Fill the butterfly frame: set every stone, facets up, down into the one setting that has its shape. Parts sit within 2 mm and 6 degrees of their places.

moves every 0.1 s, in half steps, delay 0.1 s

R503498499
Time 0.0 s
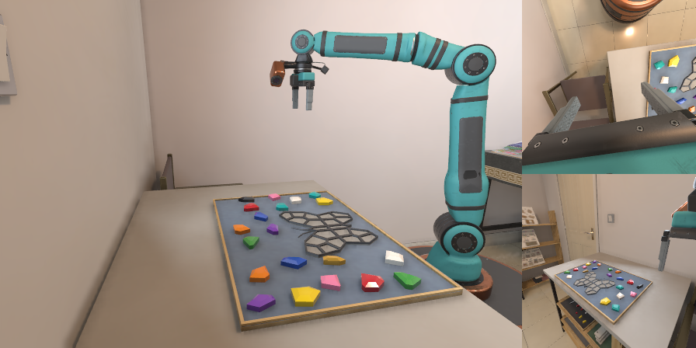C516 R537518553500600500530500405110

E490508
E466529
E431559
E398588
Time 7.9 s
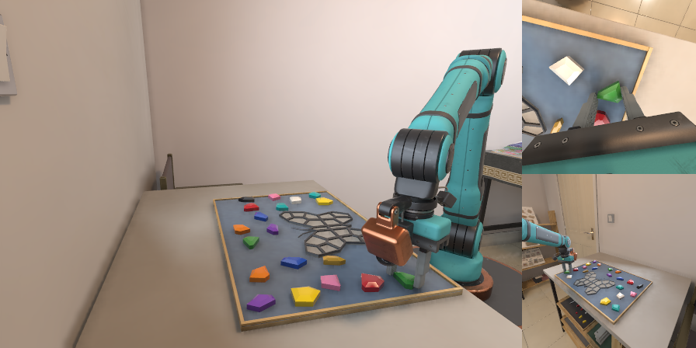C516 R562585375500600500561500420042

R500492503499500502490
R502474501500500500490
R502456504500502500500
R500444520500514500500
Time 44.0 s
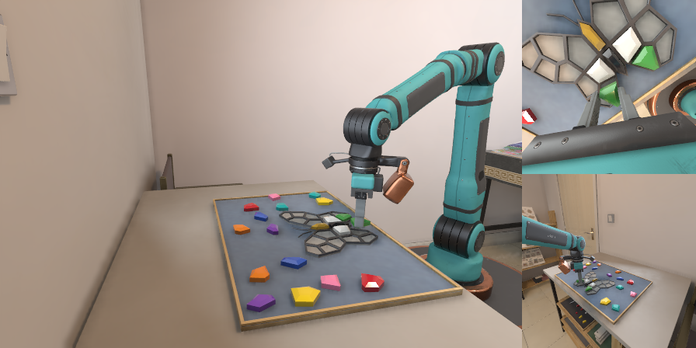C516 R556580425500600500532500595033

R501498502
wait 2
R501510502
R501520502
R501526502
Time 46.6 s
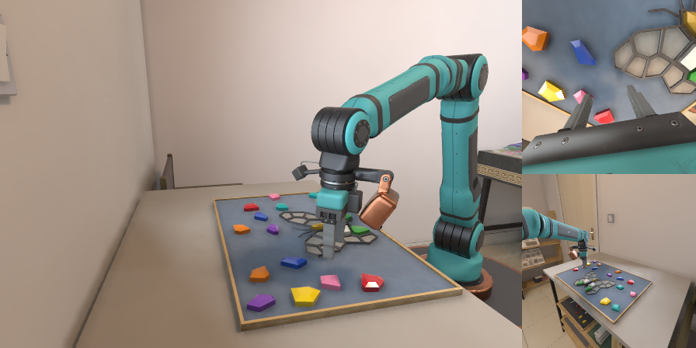C516 R530577386501600500549499587063

R418498379498516501500
R434504400499514503500
R450510427
R474514462498506501500
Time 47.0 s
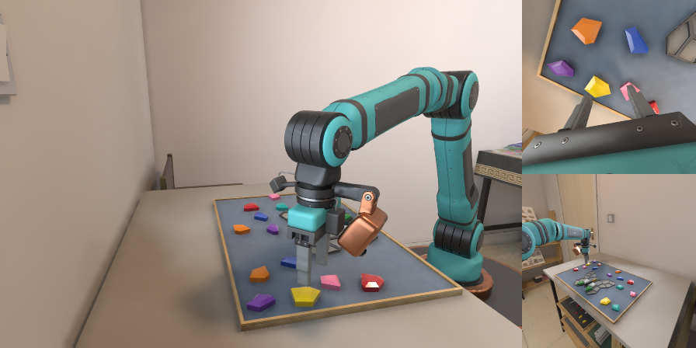C516 R517578366500600501557499582063

R490514485
R499512498
hold
R501500502
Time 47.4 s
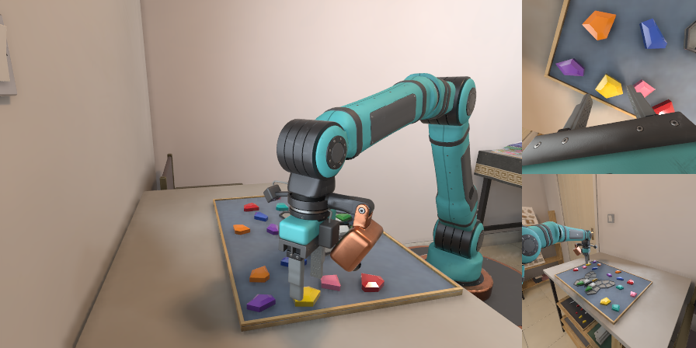C516 R515580362500600500558500581063

hold
hold
R501510502
R501522502
R501528502
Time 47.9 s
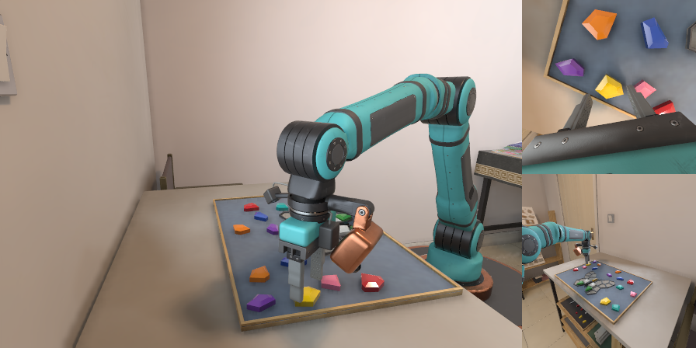C516 R515581362500600500558500581063

R501522502
hold
R502500503500498500460
R502496503500498500460
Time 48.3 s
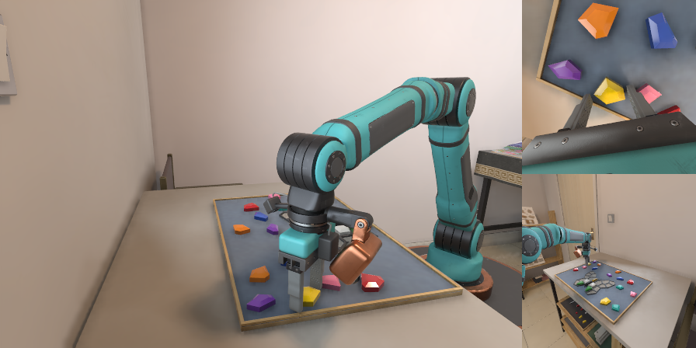C516 R514585362500600500558500581063

R502496503500500500460
R501496502500500500490
R501492502500500500490
R501474502500500500490
R501456504500504500500
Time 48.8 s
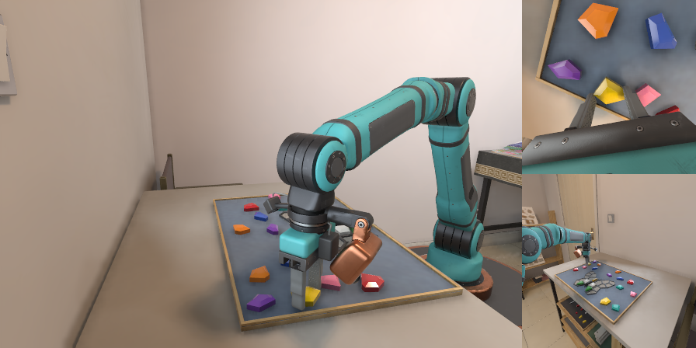C516 R515585362500600500558500582049

R504442517500518500500
R508444536500538500500
R516460568500572500500
R521478595500604500500
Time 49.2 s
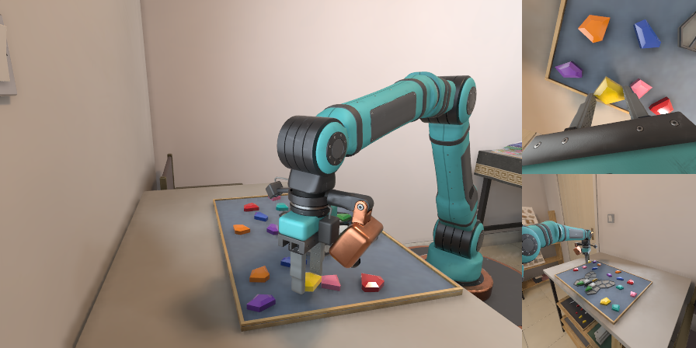C516 R515578364500600500565500576049

R525490615500626500500
R527496620500634500500
R528498621502636501500
R527498620502636502500
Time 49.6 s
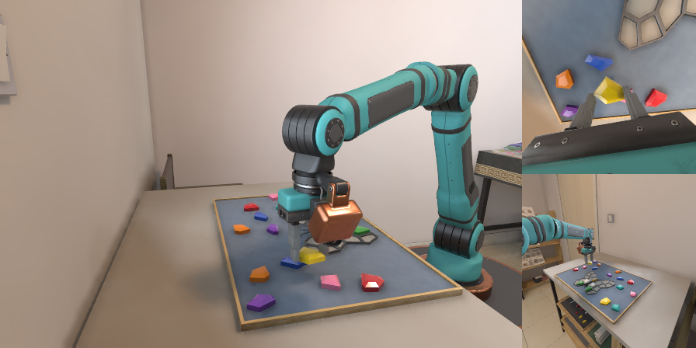C516 R519575381501600500598499521049

R528496620502636502500
R529496621500636500500
R528496623500636500500
R528496623500636500500
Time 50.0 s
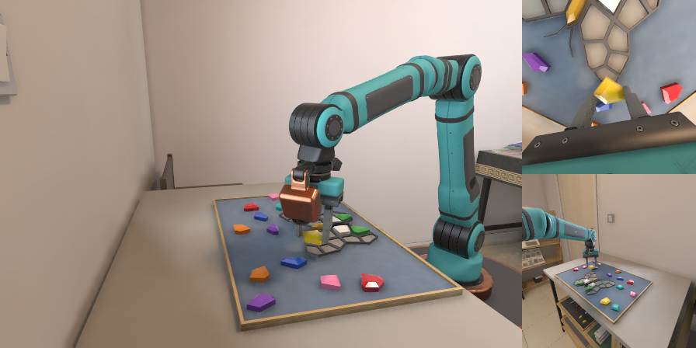C516 R523576401500600500584500445049

R528496622501636501500
R528496620502636501500
R527498622502636501500
R526498617500630500500
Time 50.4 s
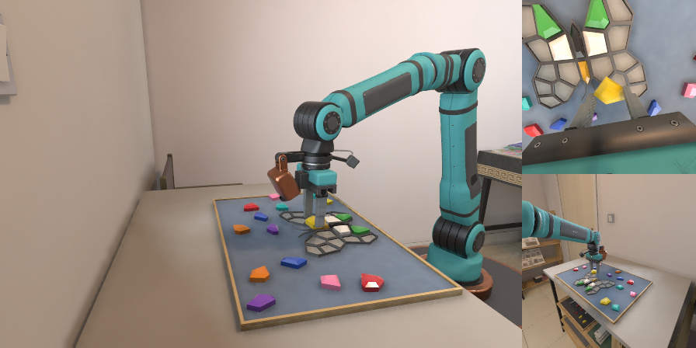C516 R528576421500600500519500402049

R522504598500608500500
R516512570500580500500
R508520540502546499500
R504524516
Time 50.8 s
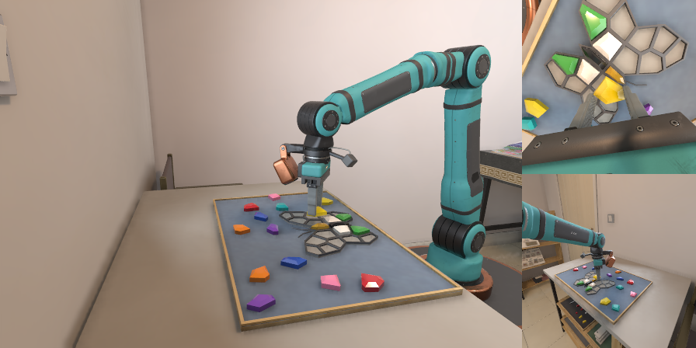C516 R531576439500600499455499411049

R503516505
hold
hold
hold
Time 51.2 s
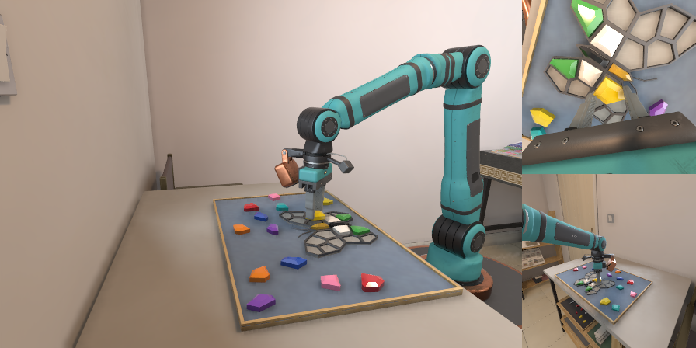C516 R532580441500600500447500415049

hold
R500510500
R500522500
R500526500
R501522502
